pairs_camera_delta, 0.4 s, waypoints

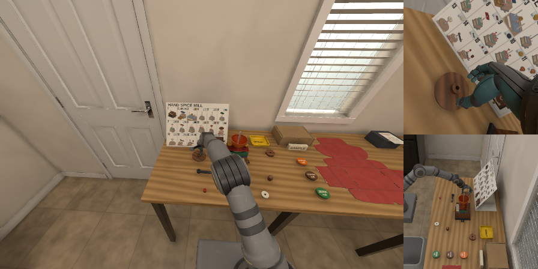R -7 103 848, 0 78 63, -20 -61 76, 52, tips 12 7 105, 20 71 105, 5 72 105. Base. Camera 662, 0 -78 -63

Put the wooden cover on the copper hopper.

position x=-8 y=+12 z=+6 rotation rx=+0.0 ry=+0.0 rz=+0.1 grip=-9 thumb thumb_x=+0 thumb_y=+4 thumb_z=+0 index index_x=+0 index_y=-6 index_z=+0 middle middle_x=+0 middle_y=-5 middle_z=+0 | base forward=+0 left=+0 turn_left=+0.0
